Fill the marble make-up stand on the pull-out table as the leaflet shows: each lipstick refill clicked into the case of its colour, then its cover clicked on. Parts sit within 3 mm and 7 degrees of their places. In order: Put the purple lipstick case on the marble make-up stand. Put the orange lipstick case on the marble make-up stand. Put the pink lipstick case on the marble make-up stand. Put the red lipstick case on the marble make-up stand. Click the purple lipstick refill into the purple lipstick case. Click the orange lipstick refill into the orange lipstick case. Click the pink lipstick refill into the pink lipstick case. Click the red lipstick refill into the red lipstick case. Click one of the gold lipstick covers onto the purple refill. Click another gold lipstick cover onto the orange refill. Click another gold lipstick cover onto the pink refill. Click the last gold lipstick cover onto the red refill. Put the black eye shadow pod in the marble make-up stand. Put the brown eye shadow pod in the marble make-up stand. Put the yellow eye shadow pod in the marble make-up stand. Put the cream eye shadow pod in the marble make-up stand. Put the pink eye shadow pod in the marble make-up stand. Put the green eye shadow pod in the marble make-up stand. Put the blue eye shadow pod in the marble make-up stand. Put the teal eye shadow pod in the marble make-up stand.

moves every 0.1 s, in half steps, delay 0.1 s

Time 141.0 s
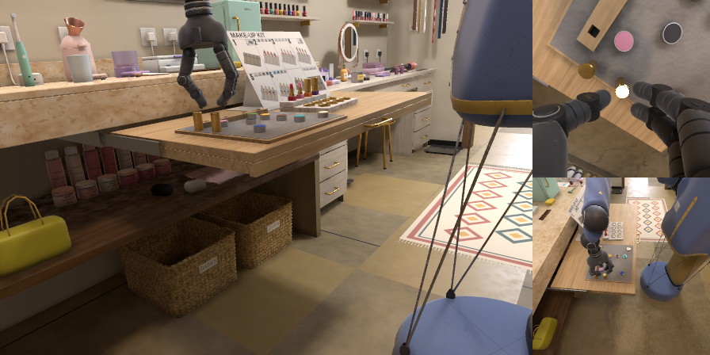C518 R467522470505600499599495490026t500475676i515524678m485524678e533398548

R501522498
R501540498
R501542498
R501528498
R503512497
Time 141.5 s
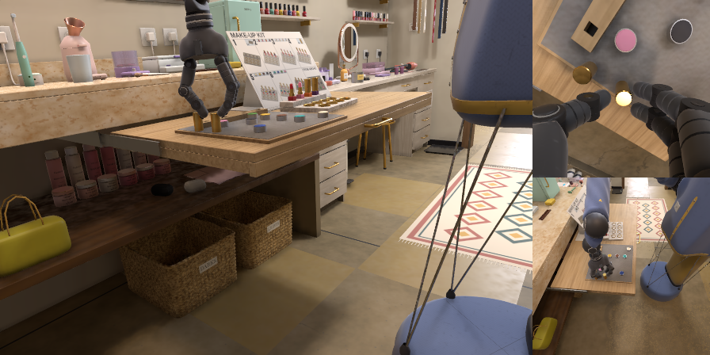C518 R466530470505600500599495490026t500475676i515524678m485524678e530403548

R503502497
hold
hold
Rt500505500i500496500m500495500
hold
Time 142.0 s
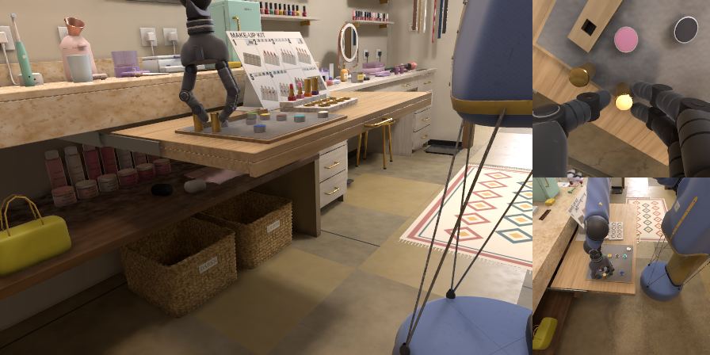C518 R466531470505600499599495490024t500476676i515523678m485523678e530404548

Rt500505500
Rt500505500i500496500m500495500
Rt500505500i500496500m500495500
Rt500505500i500496500m500495500
Rt500501500i500501500m500499500
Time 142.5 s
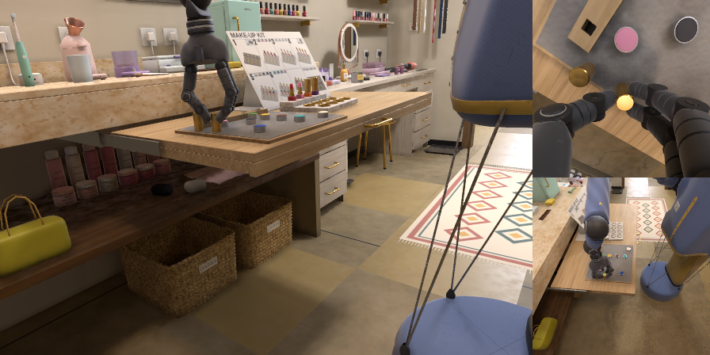C518 R466531470505600499599495490012t500483677i515518678m485517679e530404548

Rt500510496i500494498m500493497
Rt500519490i500486494m500485493
Rt500526486i500480491m500479490
Ri500481492m500480491
Rm500480491
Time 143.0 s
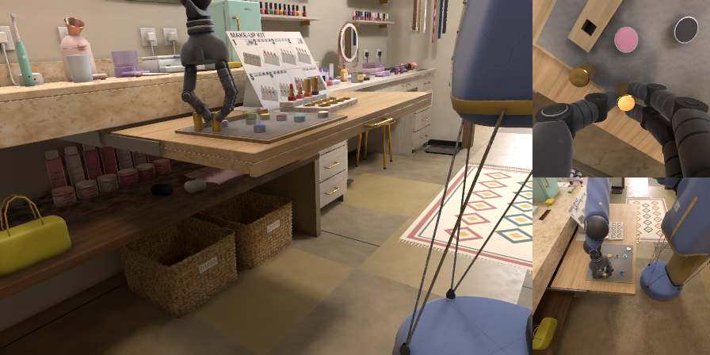C518 R466531470505600499599495490008t500486675i515516677m485516677e530404548

Rt500523488
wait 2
R501468498
R500436500
R503416503e522452499
R509414510e527448503
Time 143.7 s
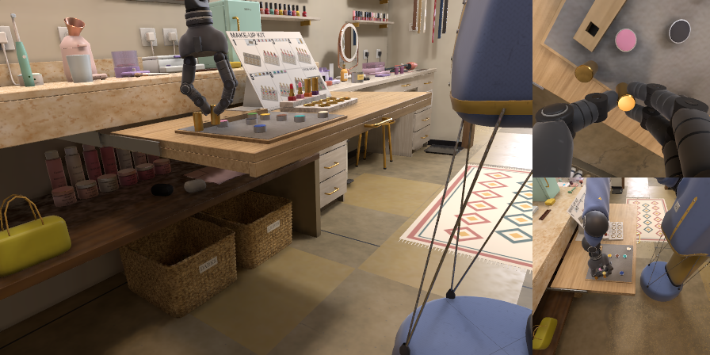C518 R466522470504600499599496490008t500486675i515516677m485516677e533397549

R520424528501500498500
R533440551499500497500
R543458572
R552474583
R557484587501498498500e549482580
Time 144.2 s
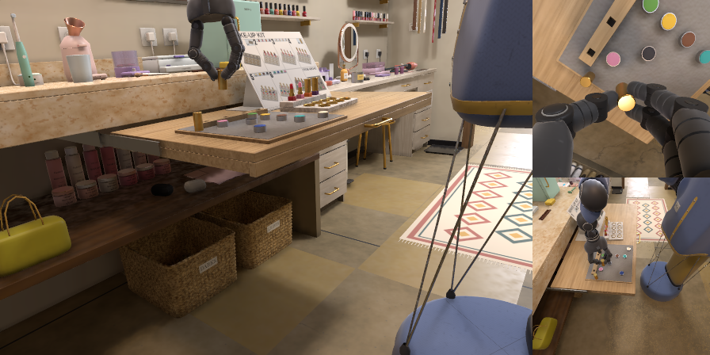C518 R476505486505600499599495490008t500486675i515516677m485516677e545387564

R557492587499498496500e550486578
R556496584
R555496586
R555494586
R555494586e560496571
